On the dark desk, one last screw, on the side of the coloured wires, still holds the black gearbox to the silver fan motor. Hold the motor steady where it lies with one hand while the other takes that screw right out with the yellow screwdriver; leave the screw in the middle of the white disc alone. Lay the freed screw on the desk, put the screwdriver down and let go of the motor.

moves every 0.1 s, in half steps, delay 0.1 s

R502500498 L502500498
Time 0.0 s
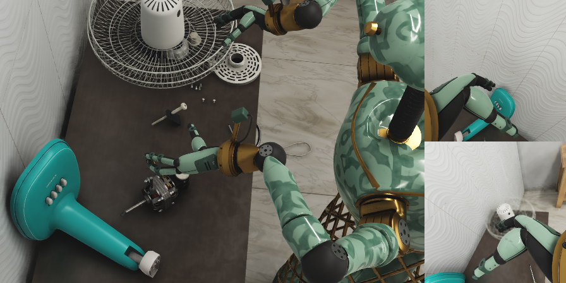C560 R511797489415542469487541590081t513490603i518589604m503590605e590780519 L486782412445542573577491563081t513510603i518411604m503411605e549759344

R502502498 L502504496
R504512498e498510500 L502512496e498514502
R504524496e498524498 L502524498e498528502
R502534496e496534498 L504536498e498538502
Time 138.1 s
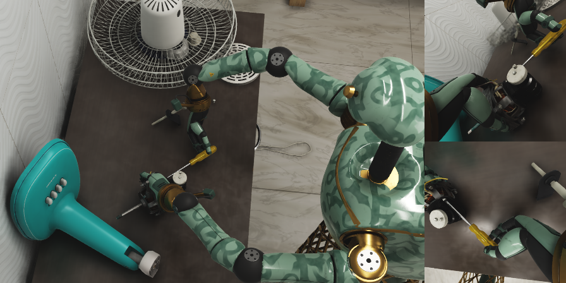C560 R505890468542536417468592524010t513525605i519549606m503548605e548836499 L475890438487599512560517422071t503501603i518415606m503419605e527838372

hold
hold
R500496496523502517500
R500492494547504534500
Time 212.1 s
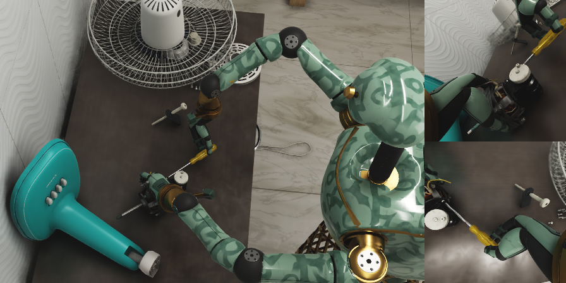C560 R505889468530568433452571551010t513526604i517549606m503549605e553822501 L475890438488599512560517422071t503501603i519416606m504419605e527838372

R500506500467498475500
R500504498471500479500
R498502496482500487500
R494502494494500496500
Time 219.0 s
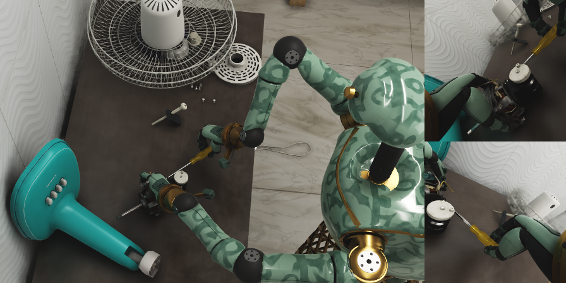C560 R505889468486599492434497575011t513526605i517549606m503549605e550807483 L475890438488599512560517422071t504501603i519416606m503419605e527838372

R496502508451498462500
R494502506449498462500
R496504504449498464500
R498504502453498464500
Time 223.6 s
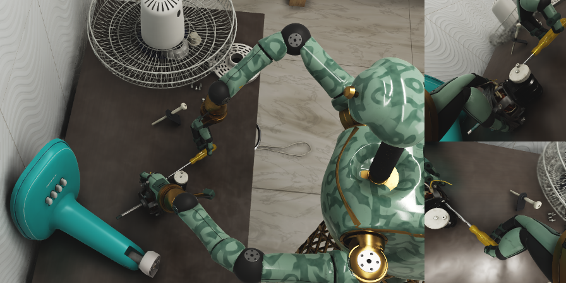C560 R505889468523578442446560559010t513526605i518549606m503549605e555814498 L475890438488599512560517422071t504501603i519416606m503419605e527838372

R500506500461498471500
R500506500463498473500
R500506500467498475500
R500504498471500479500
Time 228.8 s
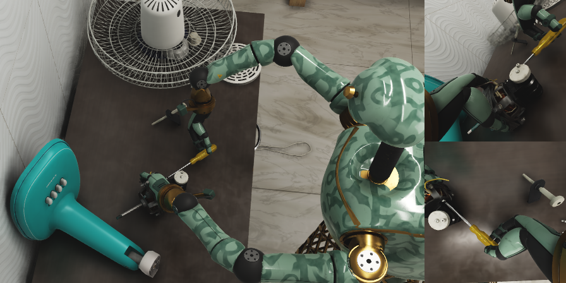C560 R505890468539551423462585537010t513526605i518549606m503550605e551828501 L475890438488599512560517422071t503501603i519416606m504419605e527838372

R502502498480500487500
hold
R502500498500500500500
hold
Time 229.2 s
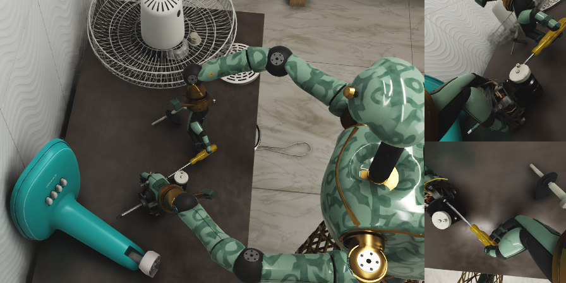C560 R505890468543538418469591526010t513526605i517550606m503549605e548835498 L475890438488599512560517422071t503501603i519416606m504419605e527838372

hold
R498500496
R496500494
R496500492
hold
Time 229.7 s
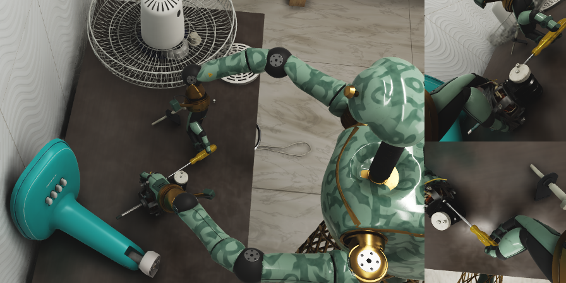C560 R504890468543538418469591527010t512527604i517550606m503550605e547835497 L475890438488599512560517422071t503501603i518416606m503419605e527838372

R498498494
hold
hold
R500494496521502517500
R502492494543502531500t504517494i500487495m500496498
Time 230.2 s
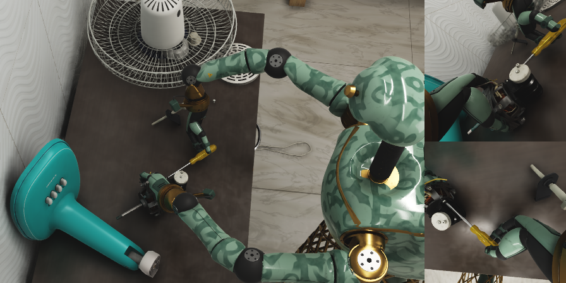C560 R504890468542541419468590529010t511527604i517550606m503550606e547835497 L475890438488599512560517422071t504501603i518416606m503419605e527838372

R504488490555500542500
R504488490562500550500
R504488488568502554500e513412464
R506490486570502554500e496414430
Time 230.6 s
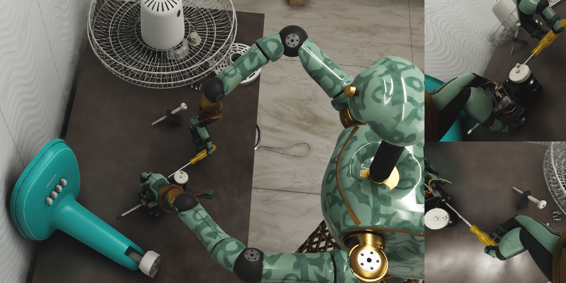C560 R505889468521582446444555562010t512526604i518549606m503550605e554819500 L475890438488599512560517422071t504501603i518416606m503419605e527838372

R508492486568500554500e481434405
R508494486562498550500e471466403
R506494490539498533500
R506496496512498512500
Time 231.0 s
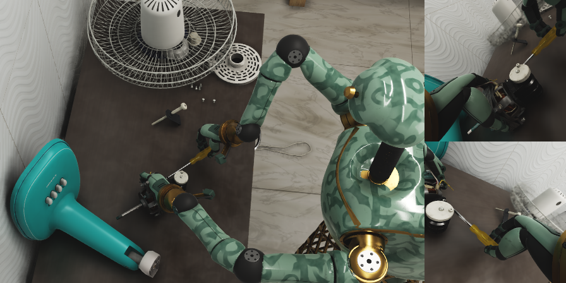C560 R505889468487599491434498575010t513526604i519549606m503550605e551805482 L475890438488599512560517422071t504501603i519415606m503419605e527838372

R504500504484500487500
R498504508461500469500
R496504508449498462500
R496502506449498464500
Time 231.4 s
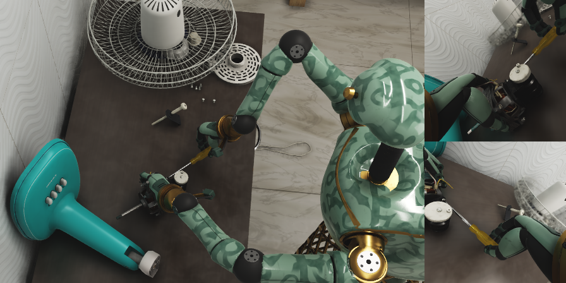C560 R505889468500597475436519574010t513526605i519549606m503549605e553804486 L475890438488599512560517422071t504501603i519416606m504419605e527838372

R496502504451498464500
R496504502453498464500
R498506502457498467500
R500506502459498469500
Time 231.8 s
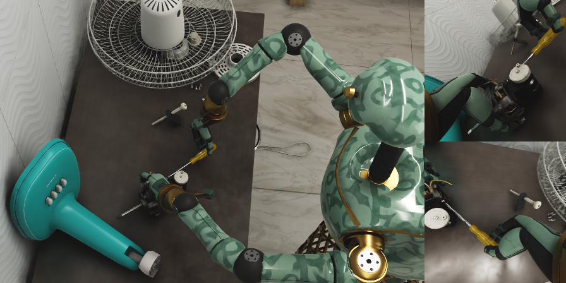C560 R505889468524578442446560559010t513526605i519549606m503549605e555815499 L475890438488599512560517422071t504501603i519416606m504419605e527838372

R500506500461498471500
R500506500463498473500
R500506498467500477500
R500506498471500479500
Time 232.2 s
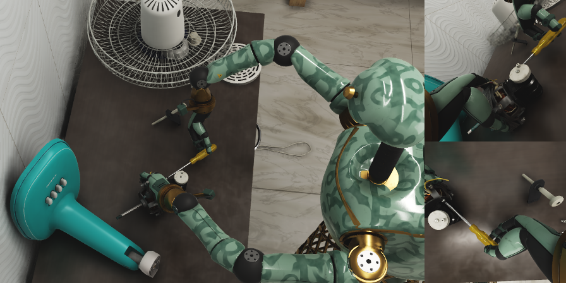C560 R505889468539551423462585537010t513526605i519549606m503549605e551828501 L475890438488599512560517422071t504501603i519416606m504419605e527838372

R498504496480500487500
R496500494496500498500e486522490
R496496494522500515500
R498492492543502531500
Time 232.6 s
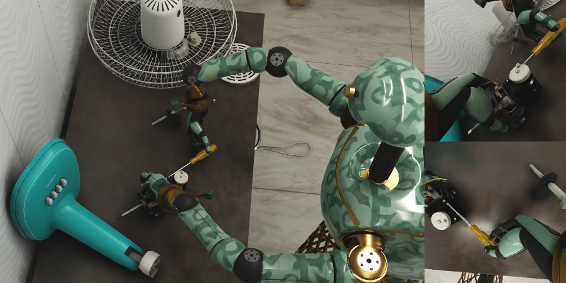C560 R505890468542541419468590529010t513526604i519549606m503549605e548835498 L475890438488599512560517422071t503501603i518416606m503419605e527838372

R500488490557502544500
R502488490564500550500
R504488488568500554500
R506488486570500556500
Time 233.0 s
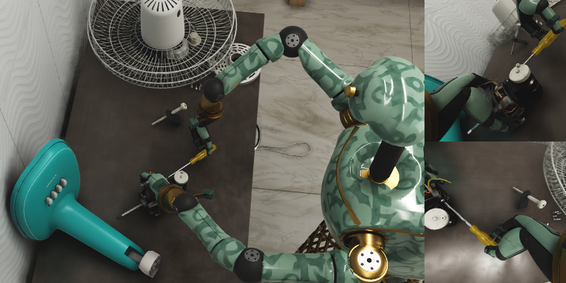C560 R505890468522582447445555562010t512526604i519549606m503550605e554820501 L475890438488599512560517422071t503501603i518416606m503419605e527838372

R509490484568500554500
R509492484562500550500e469466407
R506494490539498535500e478492443
R506498496510498514500
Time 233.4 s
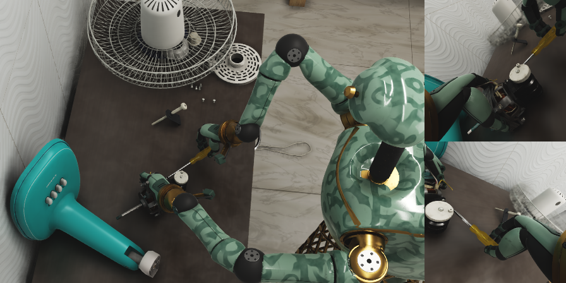C560 R505889468487599492435498576010t513526604i519549606m503550605e551805484 L475890438488599512560517422071t504501603i518416606m503419605e527838372

R504500504482498487500
R500502506461498469500
R496502506451498464500
R494502506449498464500
